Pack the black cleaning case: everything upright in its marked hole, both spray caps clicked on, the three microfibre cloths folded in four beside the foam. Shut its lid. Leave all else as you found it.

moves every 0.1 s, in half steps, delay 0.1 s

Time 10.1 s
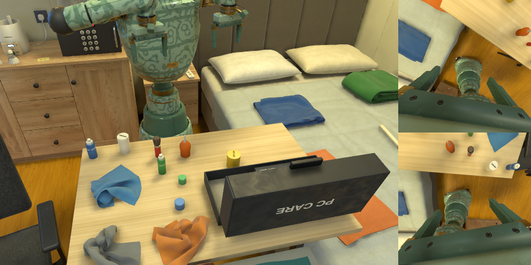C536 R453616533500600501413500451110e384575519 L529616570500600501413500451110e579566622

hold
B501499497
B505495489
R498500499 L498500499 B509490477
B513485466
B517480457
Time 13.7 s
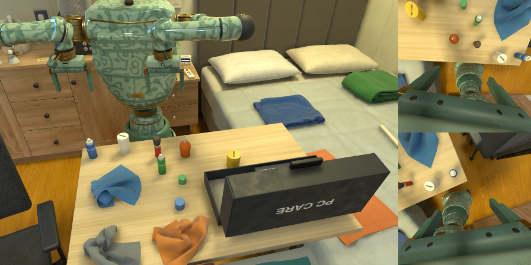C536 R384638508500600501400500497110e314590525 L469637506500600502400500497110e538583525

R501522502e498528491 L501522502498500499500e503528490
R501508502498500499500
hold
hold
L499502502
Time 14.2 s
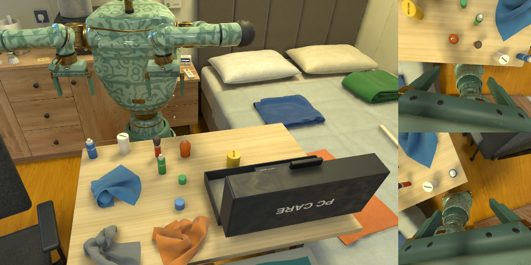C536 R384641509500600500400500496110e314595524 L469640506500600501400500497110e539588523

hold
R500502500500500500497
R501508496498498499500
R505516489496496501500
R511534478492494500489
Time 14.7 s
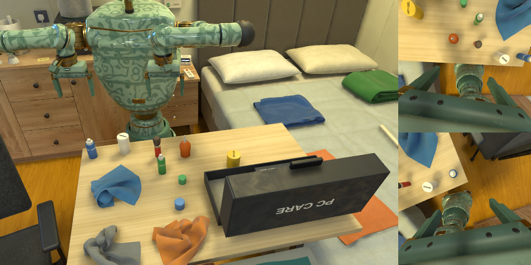C536 R384643508500600500400500495110e314595524 L469641506500600501400500497110e539588523

R514550467486492498477
R517562459482490499500
R520568456480488498489
R522570454480488498500
R520570456482490499494
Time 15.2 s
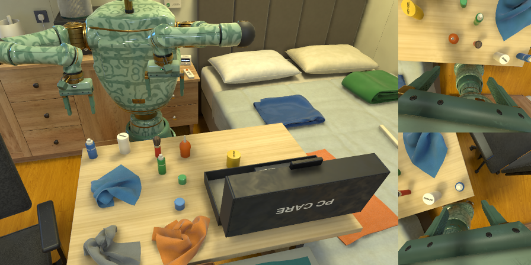C536 R389658497502599486401500486076e317602520 L469641506500600501400500497110e539588523

R515568463484492497500
R511564470488494498500
R508560481492494500500
R505558489
R502554494
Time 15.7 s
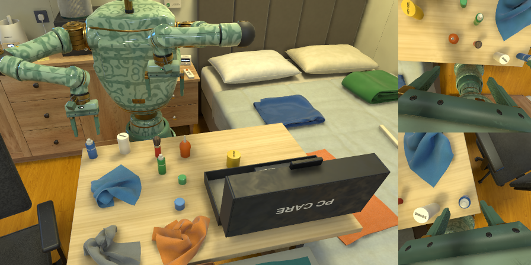C536 R393676489504597476402499479070e320612517 L469641506500600501400500497110e539588523

R502552494
R501548496
R501540496
R501528498
R498516499
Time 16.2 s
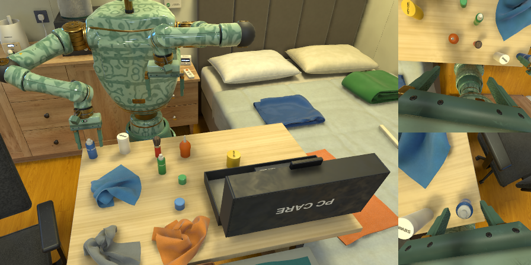C536 R393690488505597475402500480070e322619517 L469641506500600501400500497110e539588523

R499508502
hold
hold
R500498500
hold
hold
hold
R499498502
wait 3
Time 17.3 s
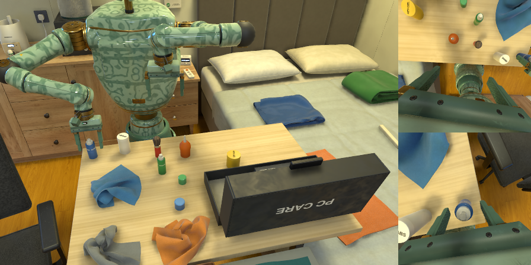C536 R393691488505597475402500480070e322621517 L469641506500600501400500497110e539588523

R501498498498500499495
R502498494
R501500496500500500495
hold
R499498502500500500495
R499498502
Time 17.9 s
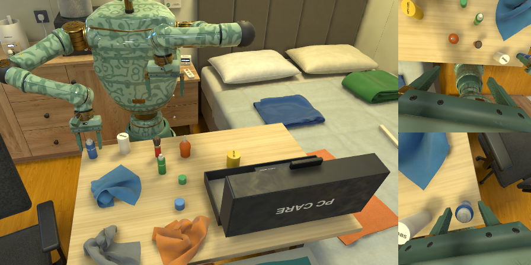C536 R393691487505597475402500480061e322621517 L469641506500600501400500497110e539588523

R500500500500500500495
R500500500
R499498502500500500495
R499498502
R500500500500500500495
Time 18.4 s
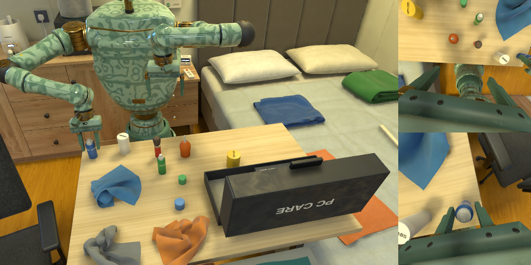C536 R393691487505597475402500480046e322621517 L469641506500600501400500497110e539588523

R500500500
R500500500500500500495
R499498502
R499498502500500500495
hold
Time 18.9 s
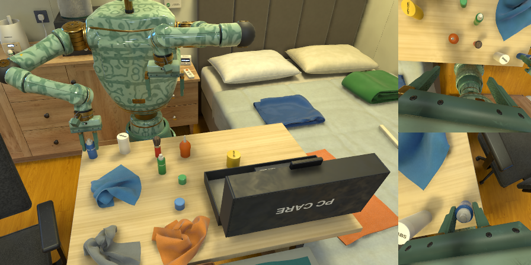C536 R393691487505597475402500480036e322621517 L469641506500600501400500497110e539588523

R500500500500500500495
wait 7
R501494502 L494502500498502501500
R499484502 L486506498496504501492
R498466499 L473514494491508502500
R494452500 L459520492487512500484
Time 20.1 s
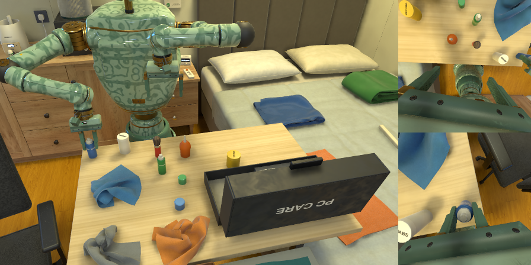C536 R393690487505597475402500480033e322620517 L467641506500600499400500499110e538588523

R485444500 L450524491485516502500
R476442497 L445528489482518503492
R462444495 L441528488480518502500
R452450494 L441528488482516503494
R447456494 L442530491484514504500
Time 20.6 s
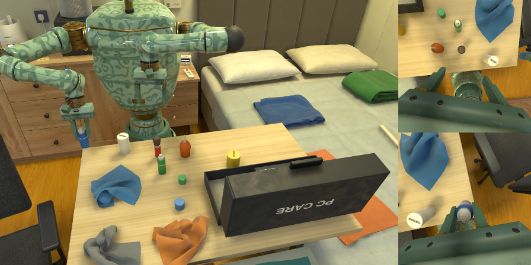C536 R387675486505597475402500480033e316611520 L454649502498599485401500513086e527590515

R445458494 L444532491487512502500
R452464494 L446536492491508502500
R460470494 L448540493495504503500
R474480496 L452542494
R486488498 L454542494
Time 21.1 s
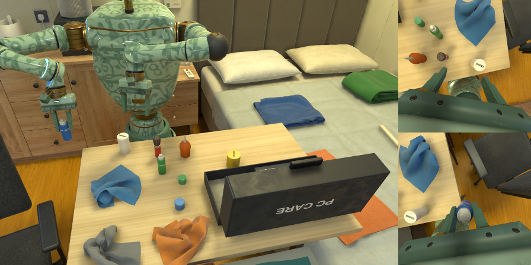C536 R374665484505597475402500479033e307606530 L438659499494597475403500523080e513595508

R492494500 L455542497
L457544495
R500498500 L466542496
L476542497
L486542498
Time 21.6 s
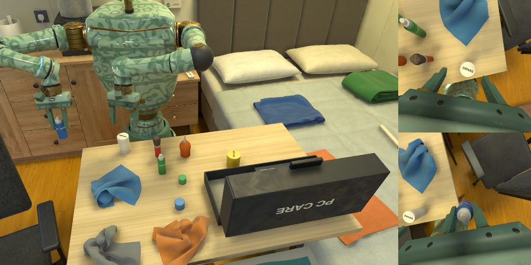C536 R372663484505597475402500480033e306605532 L426672497494597475403500523080e499604504

L492542498e490534497
L497542497e494534498
L497542497e494530500
R499498502 L499536498e496526501
L499532498
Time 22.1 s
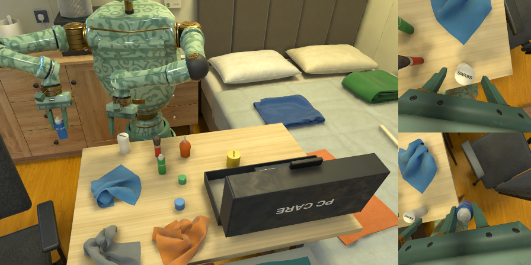C536 R372663483505597475402500480033e306606532 L424683496494597475403500523080e497611503

L501522498
R500498500 L500512500
L499506502
hold
hold
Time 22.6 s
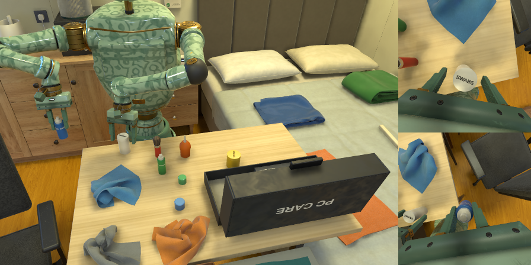C536 R372663484505597475402500480033e306606532 L424689496494597475403500523080e496615503

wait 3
L502498501
hold
hold
L499498502
hold
L500498500500500500494
hold
L500500500500500500494
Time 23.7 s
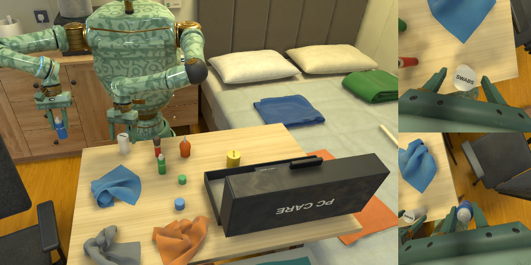C536 R372663484505597475402500480033e306606532 L424688496494597475403500523074e497615503

hold
L499500502500500500494
hold
L501498502500500500494
hold
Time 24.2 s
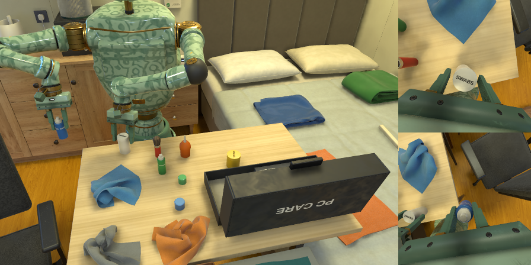C536 R372663484505597475402500480033e306606532 L424688496494597475403499523062e496615503

L500498500500500500494
hold
L500500500500500500494
hold
L501500502500500500494
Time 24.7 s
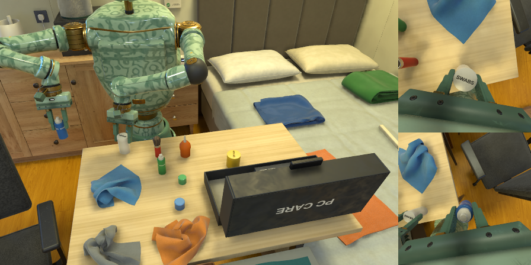C536 R372663484505597475402500480033e306606532 L424688496494597475403499523045e496615503

hold
hold
hold
L500492500
L500480500
L502460501
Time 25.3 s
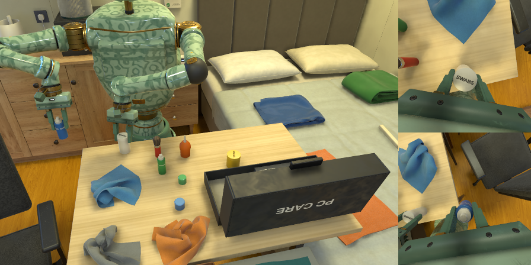C536 R372663484505597475402500480033e306606532 L424687496494597475403499523045e497614503

L506446502
L515438500500498500500
L524436497500496500500
L540440493500494500500
L555448492501492498500
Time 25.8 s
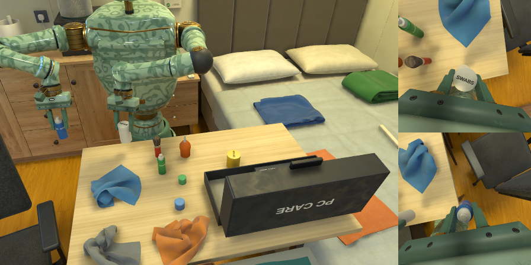C536 R372663484505597475402500480033e306606532 L428672495494597475402499521045e501605504

L564454490501490498500e558472516
L568456489500490500500e567480520
L570456490500490500500
L567458491499490498500
L561462491501490498500
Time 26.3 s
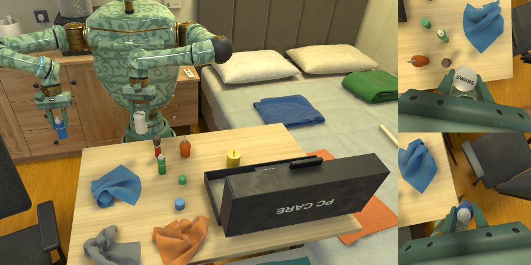C536 R372663484505597475402500480033e306606532 L446659493496597475401499512045e518597509

L550468492500490500500
L537476495
L522484496
L509492498501498498500
L502498501
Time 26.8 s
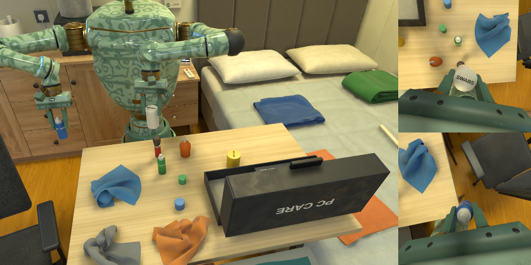C536 R372663484505597475402500480033e306606532 L457653491498597474400500506045e529592515

hold
hold
hold
B502503502
B506509506
B511515510
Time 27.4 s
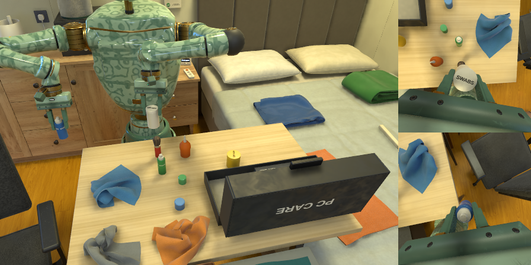C536 R372663483505597475402500479033e306606531 L457653491499597474400500505045e529592515

B515520514
B518524517
B520527519
L502498501 B522530521
B522531522
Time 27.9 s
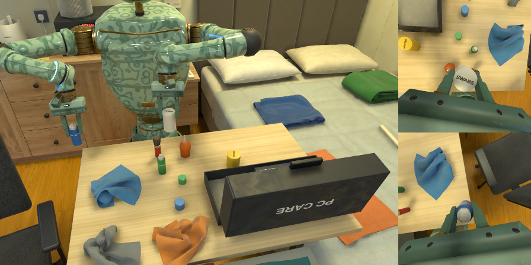C536 R391663472506597475403500474033e322606516 L475653485500597474400500500045e546592513

B522531522
B521529520
B519526518
B517522516
B514517513
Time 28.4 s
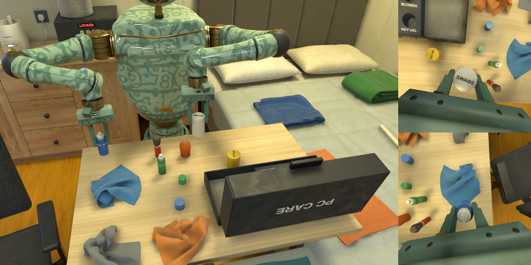C536 R418663459508597476406500466033e346606497 L501653478502597475400500492045e569592512

B509512508
B504506504
hold
hold
hold
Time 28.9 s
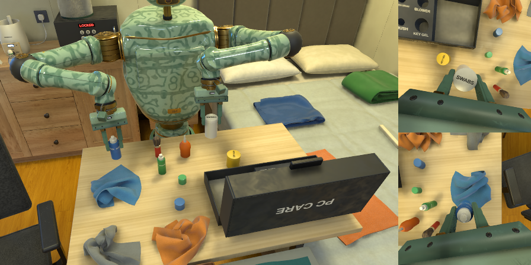C536 R428663454509597476407500464033e355606491 L510653476503597475401500489045e577592511

hold
hold
hold
hold
L509500498500498500500
L522500496500496500500
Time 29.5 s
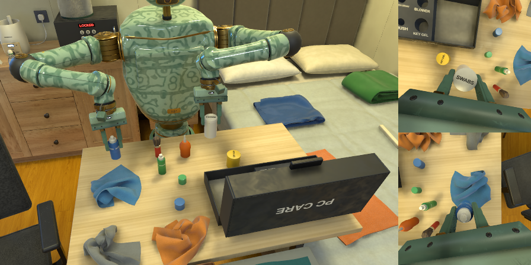C536 R428663454509597476407500464033e355606491 L510653476503597475401500489045e577592511

L540502491500492500500
L558504488500488500500
L572506484500484500500
L581508481500482500500
L586508480498480499500
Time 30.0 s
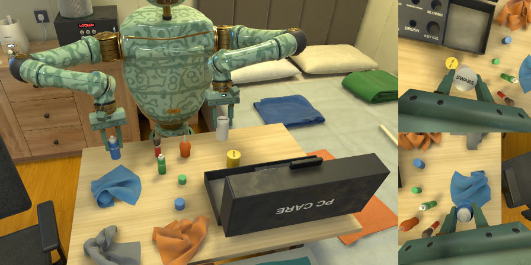C536 R428663454509597476407500464033e354606491 L523654473505597475402500480045e585593518

L587508483498480499500
L585506482500482500500
L586506480501482498500
L585506482501482498500
L585506482498482499500
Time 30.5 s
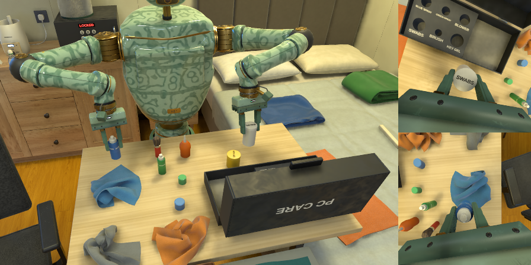C536 R428663454509597476407500464033e354606491 L547657468509597476407500463045e594596530

L583506481498480499500
L583508481500480500500
L584506479500482500500
L585506482498482499500
L582506483499482498500
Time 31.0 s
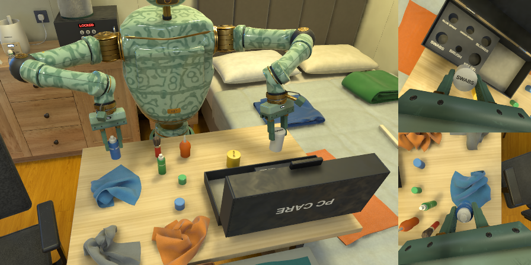C536 R428663454509597476407500464033e354606491 L570659463513597478415499447045e599599537

L581508483501482498500
L577512482500484500500
L570516484498488499500
L558518486
L550524488500498500500
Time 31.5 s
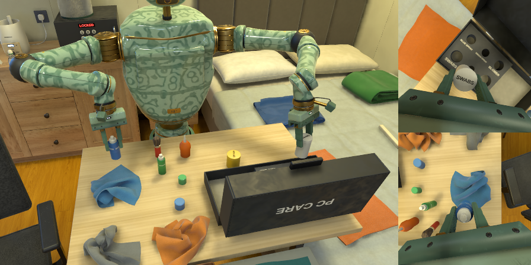C536 R428663454509597476407500464033e354606491 L592662458516597480424499435045e600601539

L539526489500498500500
L532528491
L521528494
L511530497
L504526499
